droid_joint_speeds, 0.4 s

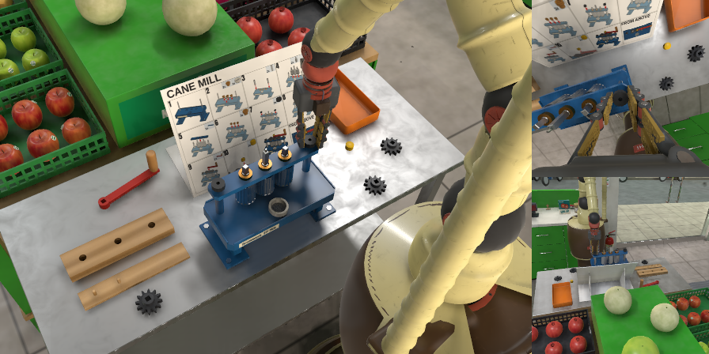R joints 2 5 39 106 0 30 -164, 482 -12 220, 0 0 -100, -30 -95 0, 30. Torso joints 312. Base. Camera -171 591 1233, 48 -36 -80, -56 -83 3

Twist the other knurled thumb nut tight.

[0.01, 0.00, 0.00, 0.00, 0.01, 0.00, 0.97, 0.81, 0.000, 0.000, 0.000, 0.000]
